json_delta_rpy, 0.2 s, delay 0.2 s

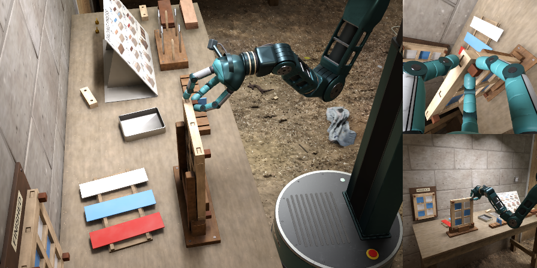R 601 203 1118, 77 8 -64, -63 -7 -77, 26, tips 0 -27 153, 17 10 154, -16 9 155. Base. Camera 662 1165 1926, -6 -72 -70, -100 9 -2

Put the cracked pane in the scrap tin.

{"arm": {"grip": 0.25, "thumb": {"thumb_x": 0.0, "thumb_y": 2.6, "thumb_z": 0.0}, "index": {"index_x": -0.8, "index_y": -1.0, "index_z": -0.1}, "middle": {"middle_x": 2.2, "middle_y": -0.6, "middle_z": 0.1}}}
